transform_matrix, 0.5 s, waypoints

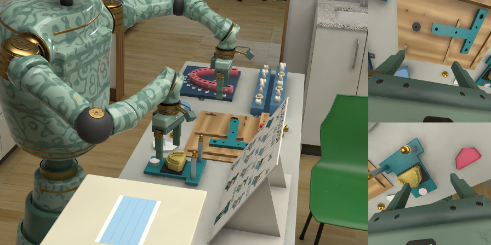R 423 -48 112, 3 1 -100, -9 -100 -1, 90. L 438 365 151, 0 0 -100, 18 -98 0, 106. Base. Camera 1062 -1510 974, -34 83 -44, 92 40 4
right matrix: 0.996 -0.090 0.025 0.423 -0.090 -0.996 0.008 -0.048 0.024 -0.010 -1.000 0.112; gripper: 0.090
left matrix: 0.984 0.176 -0.002 0.438 0.176 -0.984 -0.005 0.365 -0.003 0.004 -1.000 0.151; gripper: 0.106
base: 0.000 0.000 0.000

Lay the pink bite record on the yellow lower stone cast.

right matrix: 0.999 -0.051 0.007 0.419 -0.051 -0.999 -0.002 -0.168 0.007 0.002 -1.000 0.059
left matrix: 0.983 0.185 -0.004 0.438 0.185 -0.983 -0.003 0.366 -0.005 0.002 -1.000 0.151
base: 0.000 0.000 -0.001
